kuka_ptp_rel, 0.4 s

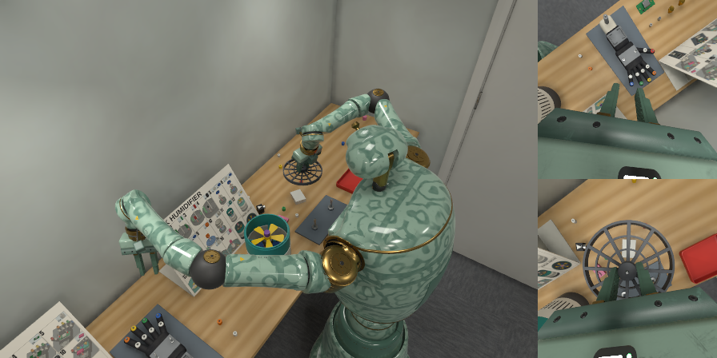R joints 112 47 -103 122 -130 101 59, 461 -206 219, 26 -9 -96, -27 -96 2, 31. L joints 123 49 -115 59 147 -139 11, 519 502 320, -22 26 -94, 74 67 1, 28. Torso joints 322. Base. Camera -170 737 1251, 47 -54 -69, -79 -61 -6

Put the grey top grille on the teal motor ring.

R: PTP_REL {A1 1.52, A2 -15.82, A3 6.06, A4 -1.77, A5 4.66, A6 2.37, A7 -0.27}
R: GRIP(20.6)
L: PTP_REL {A1 -0.05, A2 -0.02, A3 0.02, A4 -0.07, A5 -0.03, A6 0.02, A7 -0.06}
